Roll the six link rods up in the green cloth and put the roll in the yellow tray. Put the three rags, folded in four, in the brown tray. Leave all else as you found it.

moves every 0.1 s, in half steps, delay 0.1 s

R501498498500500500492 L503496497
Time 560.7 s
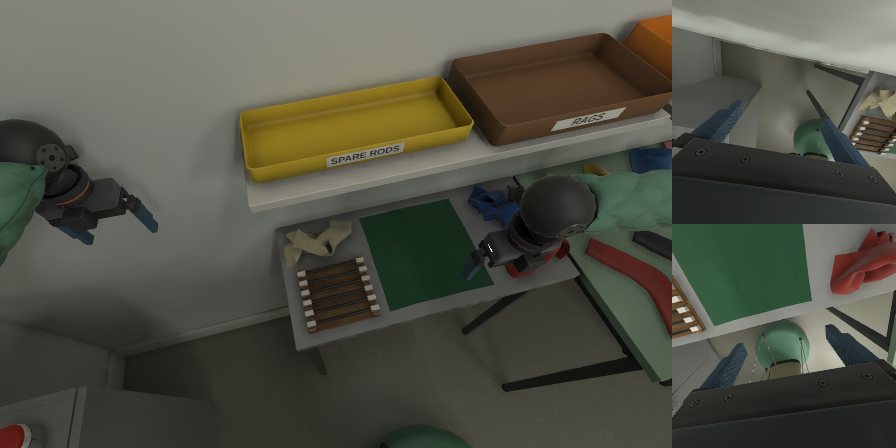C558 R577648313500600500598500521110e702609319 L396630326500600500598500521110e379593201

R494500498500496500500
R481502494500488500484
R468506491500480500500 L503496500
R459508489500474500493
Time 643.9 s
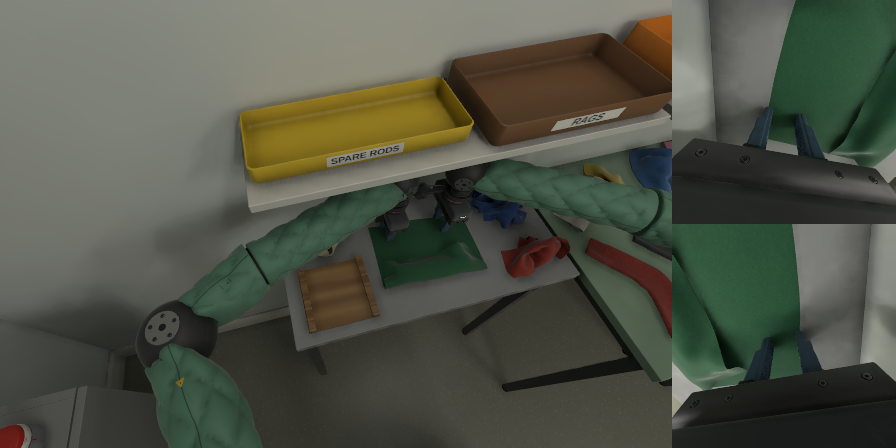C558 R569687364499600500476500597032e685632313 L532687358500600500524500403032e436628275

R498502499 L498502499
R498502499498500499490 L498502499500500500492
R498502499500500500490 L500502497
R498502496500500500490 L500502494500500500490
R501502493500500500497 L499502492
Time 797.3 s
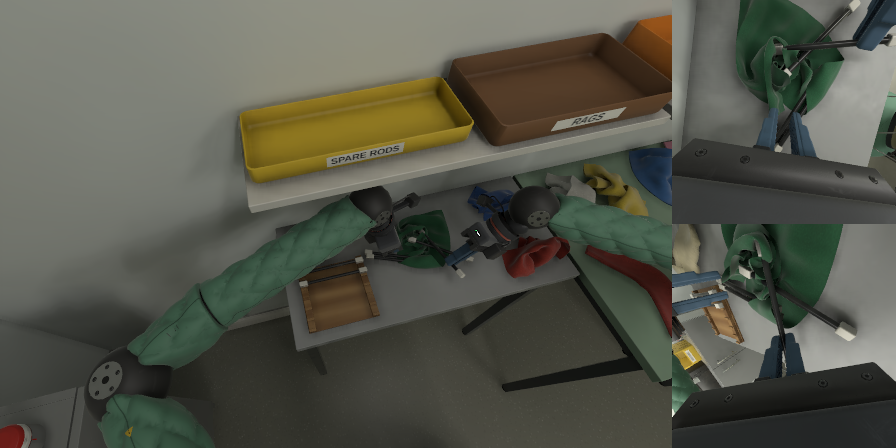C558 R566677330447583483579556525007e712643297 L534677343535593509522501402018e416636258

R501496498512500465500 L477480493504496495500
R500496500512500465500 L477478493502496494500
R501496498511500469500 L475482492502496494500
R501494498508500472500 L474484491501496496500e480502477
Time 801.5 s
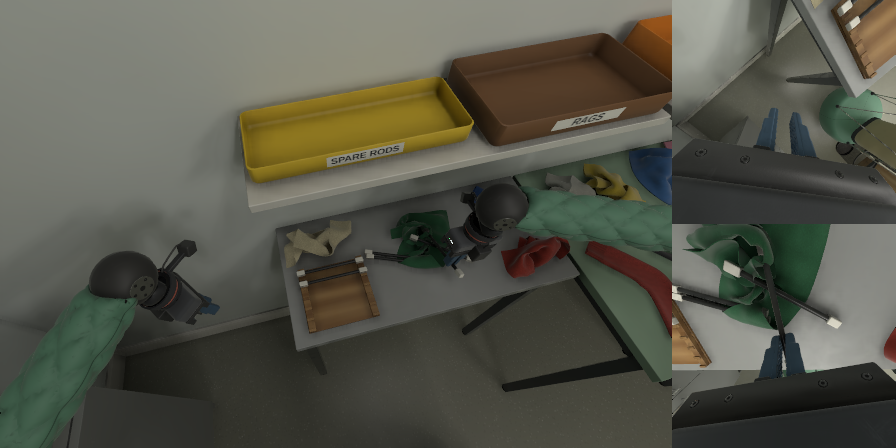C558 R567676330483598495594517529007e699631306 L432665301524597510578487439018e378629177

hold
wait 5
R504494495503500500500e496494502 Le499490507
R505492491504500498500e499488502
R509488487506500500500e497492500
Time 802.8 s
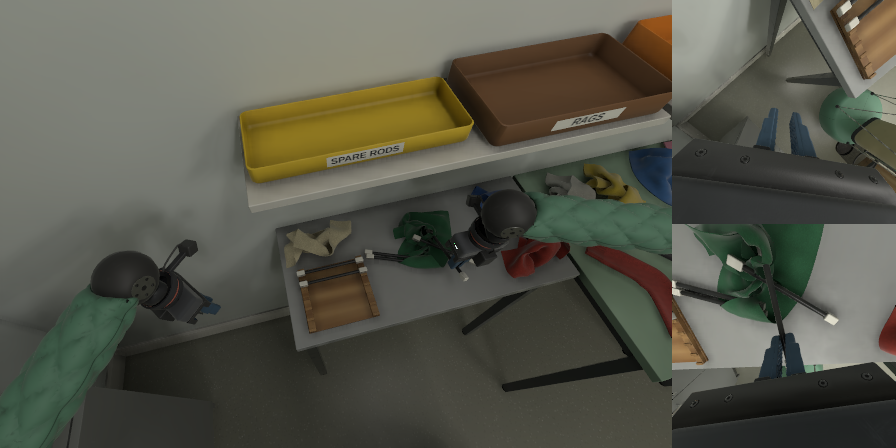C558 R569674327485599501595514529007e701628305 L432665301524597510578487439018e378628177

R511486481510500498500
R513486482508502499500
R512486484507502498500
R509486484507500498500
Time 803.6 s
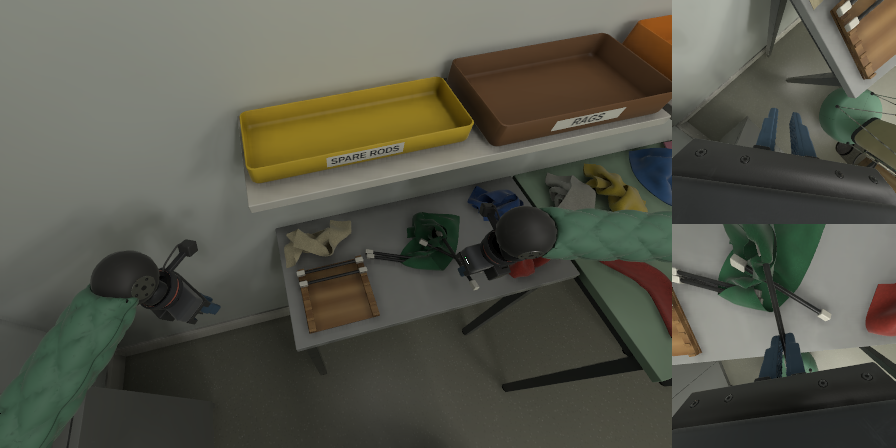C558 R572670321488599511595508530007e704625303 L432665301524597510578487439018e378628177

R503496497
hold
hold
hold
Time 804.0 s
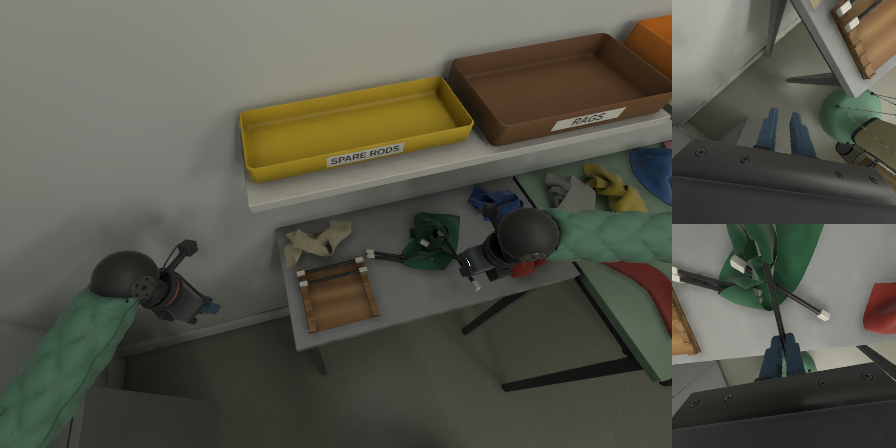C558 R572669321489599512595508530007e704624303 L432665301524597510578487439018e378628177

hold
hold
hold
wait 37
L506496500500502500503e501494508
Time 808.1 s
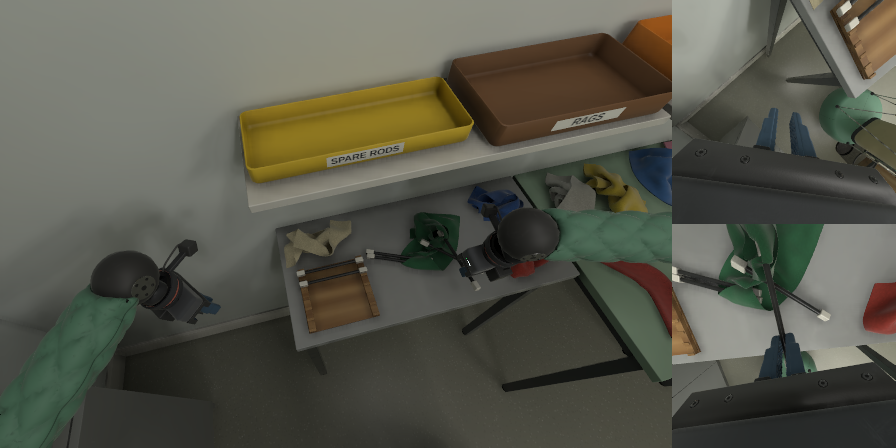C558 R572669321489599512595508530007e704624303 L432665301524597510578487439018e378628177

R506498500498494499500 L520498501502504501500
R511500502497488495500 L540498503504508501500
R516504503495482493500 L557500504504512501500
R516502506494480492500 L563496507503514503500
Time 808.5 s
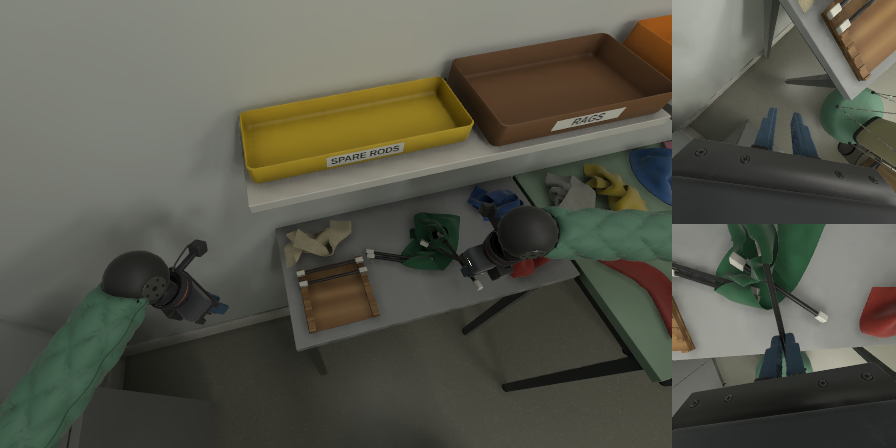C558 R573670321491599509593506535007e704624303 L437666302524596511575489435021e378627178

R519502506492476491500 L571498506503516503500
R520502507494474489500 L578500507504518501500
R520502507495474490500e495502503 L581500507506518502500e510500553
R520502507495472493500e496500502 L584500510506518502500
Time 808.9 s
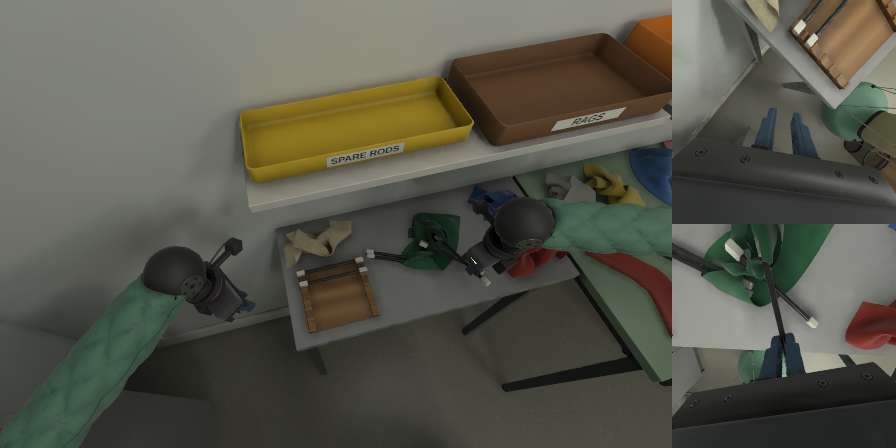C558 R577671323497600503585501553007e704623303 L454666304524597511566492425021e380628189

R522502508495472493500 L587498509506520502500
R521502510497472495500 L590500509504520501500
R519504514500470497500 L590500509506520502500
R520504517500470500500 L587500509506520502503
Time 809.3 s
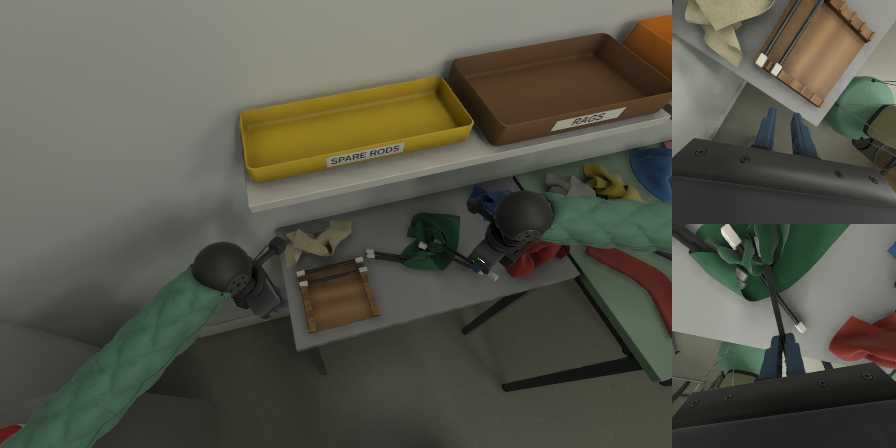C558 R581672325500600500574500567007e705623303 L470667306524597511557495418021e382628198

R523502520500468500500 L589500511506520502500e522504572
R524502524500468500500 L583500511504520501500e527504573
R523502525500466500500 L575500512504518501500e526504568
R520502528500464500500 L570500511504518501500
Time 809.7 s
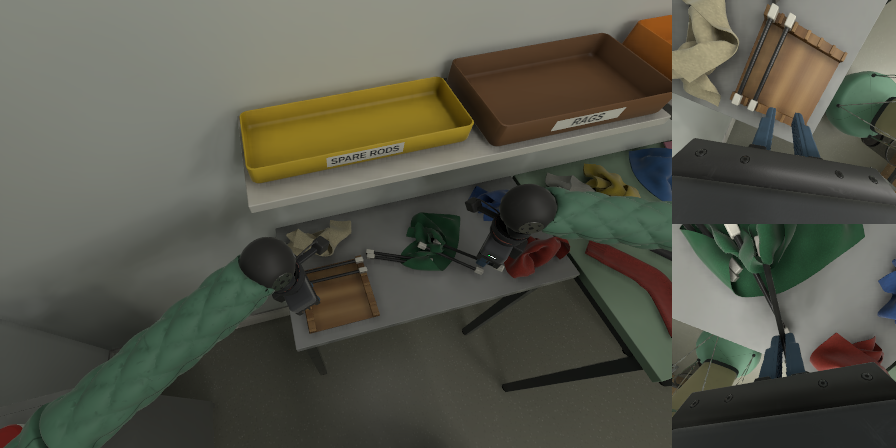C558 R586673331500600500554500584007e708625300 L489667309524596511543500410024e387629214

R519504527500464500500 L566502512503518503500
R518502529500466500500 L561502515502516501500
R515502529502466501500e500502500 L562504520502516501500
R510502528502466501500 L560504523503518503500
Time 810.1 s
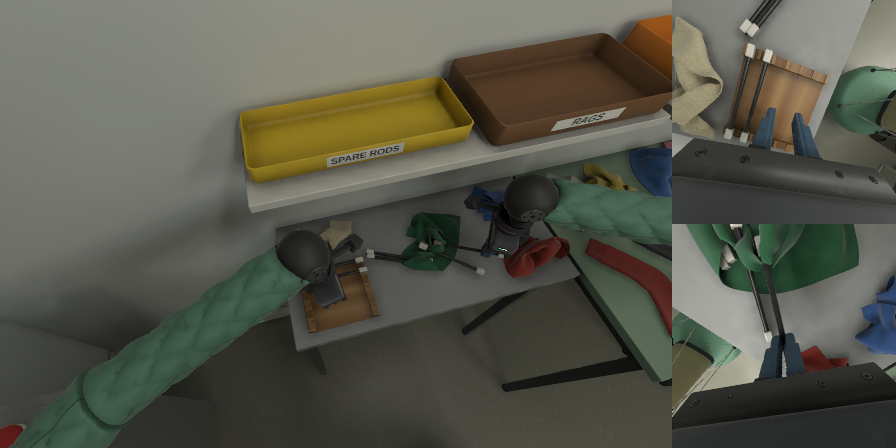C558 R589674337500600500531500595007e710625299 L502669312524597510532502405024e393630227

R505500525501466498500 L558502524502518504500
R501500527501466498500 L557504526502518504500
R499498528500466500500 L556504530503516503500
R499500531500464500500 L555506531503518503500e544502565
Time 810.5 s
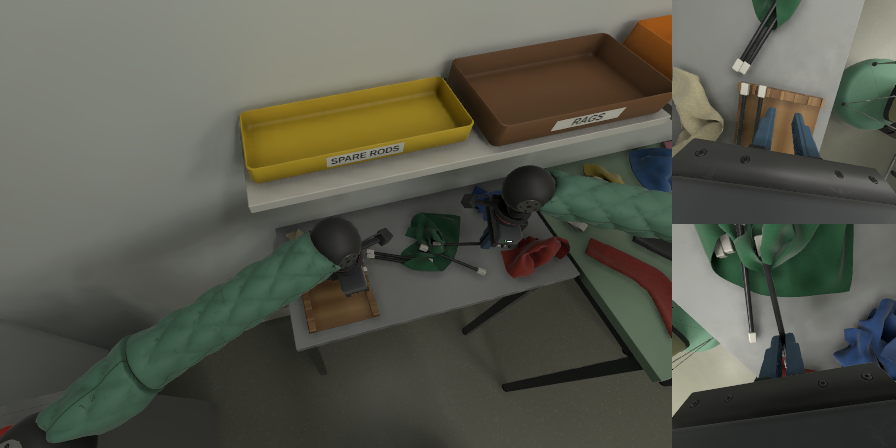C558 R590675343500600500507500600007e708626300 L514670318522597508519504402024e401630240

R498500533500462500500e481502513 L555504534502518504500
R497498531502464501500 L552504535502516504500
R495492530502466501500 L551500533502516504500
R496504526501468498500 L546510529500516503500
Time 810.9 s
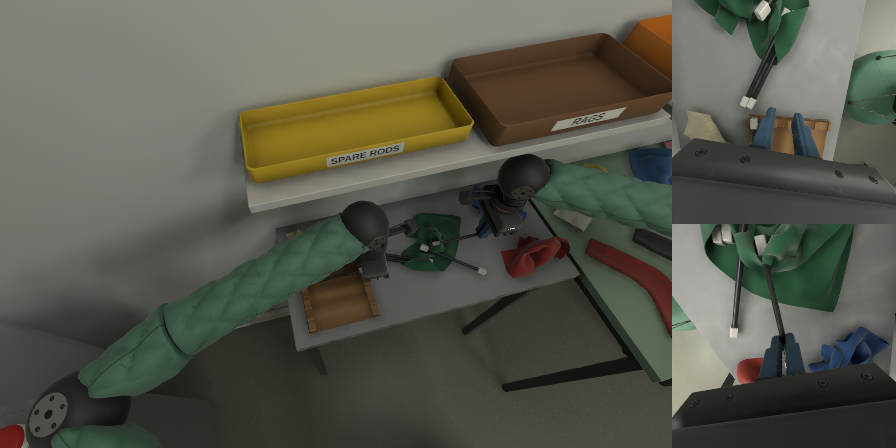C558 R589675349499600500483500599007e707625301 L524671325521598506508505400024e408628249

R496500526501470498500 L542504534502516504500
R497498524500472500500 L541504533503514503500
R498498517500478500500 L538502530503512503500
R497496513503484500500 L535502527502512501500
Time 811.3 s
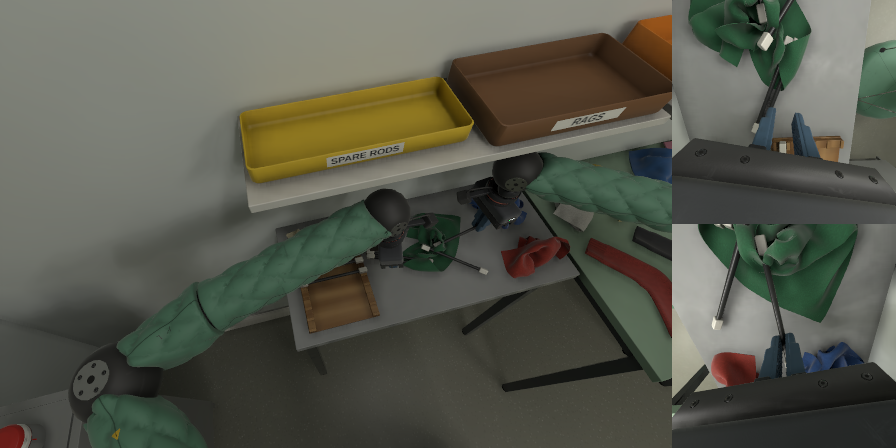C558 R589676355500600500461500592007e704626303 L534673333518598505496505400024e419629261

R498496506503490500500 L532502525500512503500
R499496502500496500500 L527502521500510503500
L521500516503508503500
L516500512502506501500
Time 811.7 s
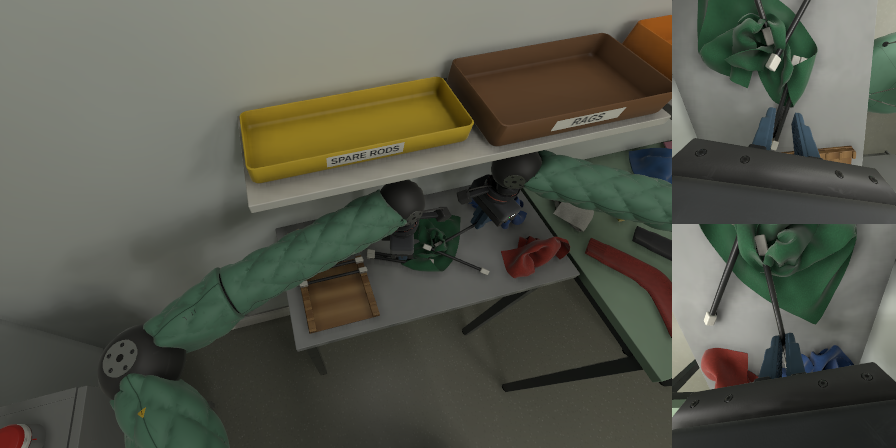C558 R589676357500600500457500590007e703626303 L539674337517598503489505401024e424630266

L509498505
hold
hold
hold
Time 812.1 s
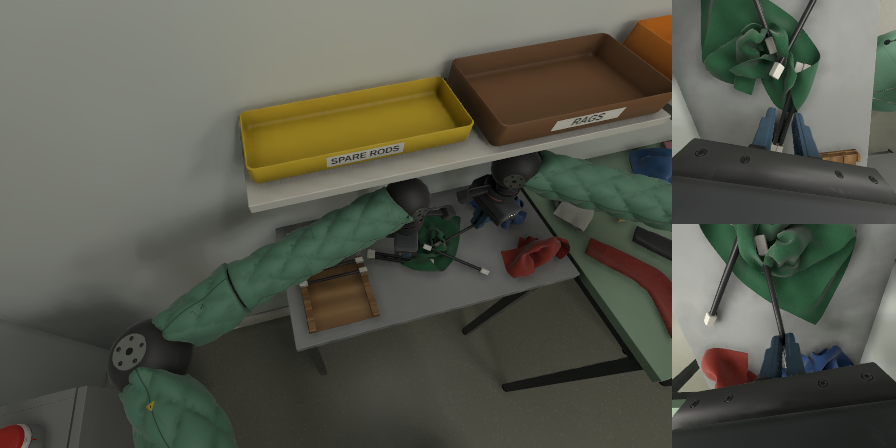C558 R589676357500600500458500591007e703626304 L541674338517599503487505401024e427630268

hold
R497496497 L498498499
L497498497
R497496497
hold
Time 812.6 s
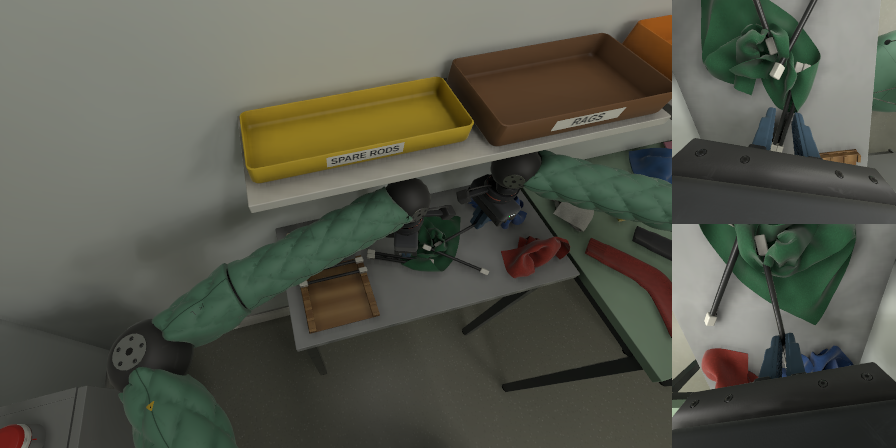C558 R588676357500600500458500591007e703626304 L541674339517599503487505401024e427630268

hold
hold
hold
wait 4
L504498501502504504500
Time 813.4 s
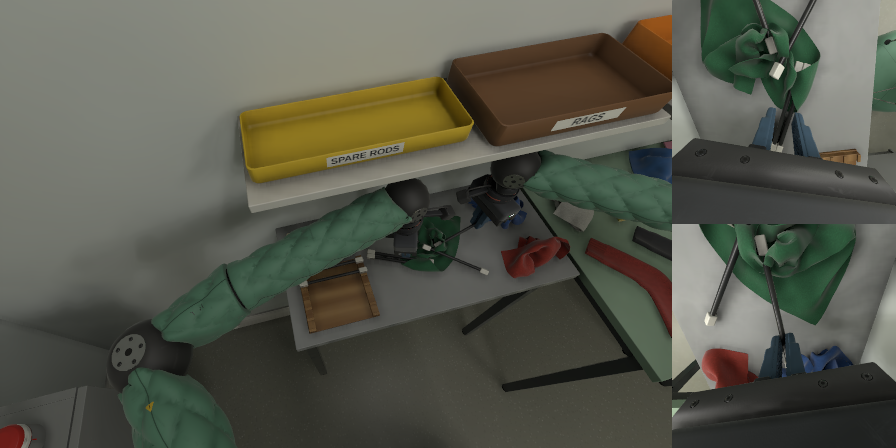C558 R588676357500600500458500591007e703626304 L541674338517599503487506401024e426630268

L513500503502508507500
L520502504501512511500
L524504505501514514497
L527504505501514514500
